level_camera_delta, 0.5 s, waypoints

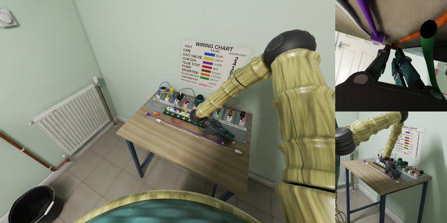R 365 651 449, 82 37 -44, 47 1 88, 15. Base. Camera 685, 0 69 72, 100 0 0

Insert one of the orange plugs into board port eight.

R481374537526500549493 B500500500
